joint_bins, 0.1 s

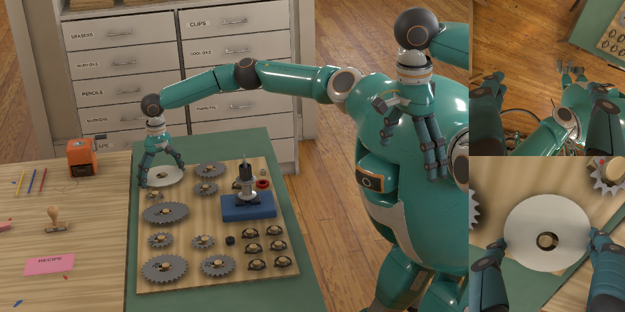R joints 71 83 -70 51 104 -74 -28, 486 -634 24, 1 0 -100, 98 19 1, 125, tips 0 -72 146, 12 71 147, -12 71 147. L joints 28 137 28 96 -36 111 -56, 302 320 470, 0 0 -100, 0 -100 0, 126, tips 0 75 145, 12 -74 147, -12 -74 147. Torso joints 438. Base. Camera 1024 1226 1092, -34 -81 -47, -90 42 -7

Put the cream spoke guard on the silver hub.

130 131 129 132 127 125 130 222 128 128 128 128 128 128 128 128 128 128 128 128 128 128 128 128 255 128 128 128 128 128 128 128 128 128 128 128 128 128
